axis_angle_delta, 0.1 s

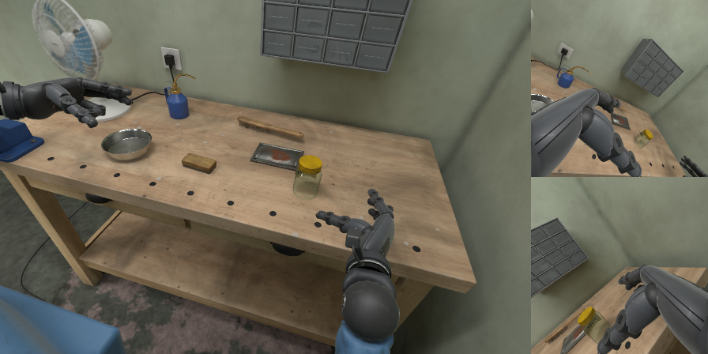R 511 -386 152, 78 57 -28, 61 -79 8, 96, tips 17 -13 122, 29 106 123, 6 107 125, -18 107 121. L 494 111 284, 13 -94 -30, -99 -15 2, 96, tips 17 13 122, 29 -106 124, 6 -107 125, -13 -40 67. Camera 91 -313 544, 74 18 -64, 28 -96 5

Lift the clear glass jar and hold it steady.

right position: 5.0 2.4 -3.3; rotation: 0.64 -0.19 -0.74 4.7; thumb: 0.0 0.0 0.0; index: 0.0 0.0 0.0; middle: 0.0 0.0 0.0; ring: 0.0 0.0 0.0
left position: 0.0 0.0 0.0; rotation: -0.62 -0.58 -0.53 0.1; thumb: 0.0 0.0 0.0; ring: 0.0 0.0 0.0
